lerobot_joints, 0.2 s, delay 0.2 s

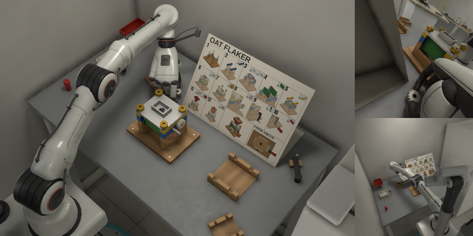R joints -13 57 44 -76 144 104, 692 41 866, 8 -11 -99, -84 -54 0, 13, tips 24 42 154, 26 89 156, 9 64 89, -14 61 80, -31 59 72. Torso joints 418. Base. Camera -110 -724 2101, 45 43 -78, 67 -74 -2
{"j1.pos": -12.6, "j2.pos": 57.2, "j3.pos": 44.2, "j4.pos": -76.1, "j5.pos": 144.0, "j6.pos": 104.2, "grip.pos": 9, "thumb_x.pos": 24.1, "thumb_y.pos": 42.1, "thumb_z.pos": 154.0, "index_x.pos": 25.9, "index_y.pos": 88.9, "index_z.pos": 156.3, "middle_x.pos": 9.2, "middle_y.pos": 63.6, "middle_z.pos": 89.3, "ring_x.pos": -14.3, "ring_y.pos": 61.0, "ring_z.pos": 80.1, "little_x.pos": -31.3, "little_y.pos": 59.0, "little_z.pos": 72.5, "t1.pos": 417.7, "forward.pos": 0.0, "left.pos": 0.0, "turn_left.pos": 0.0}

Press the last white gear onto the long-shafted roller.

{"j1.pos": -15.1, "j2.pos": 51.3, "j3.pos": 41.4, "j4.pos": -77.5, "j5.pos": 144.1, "j6.pos": 98.7, "grip.pos": 0, "thumb_x.pos": 27.1, "thumb_y.pos": 62.3, "thumb_z.pos": 145.8, "index_x.pos": 28.8, "index_y.pos": 69.6, "index_z.pos": 146.8, "middle_x.pos": 9.2, "middle_y.pos": 63.6, "middle_z.pos": 89.6, "ring_x.pos": -14.9, "ring_y.pos": 60.7, "ring_z.pos": 80.1, "little_x.pos": -30.5, "little_y.pos": 58.7, "little_z.pos": 73.1, "t1.pos": 417.8, "forward.pos": 0.0, "left.pos": 0.1, "turn_left.pos": 0.0}
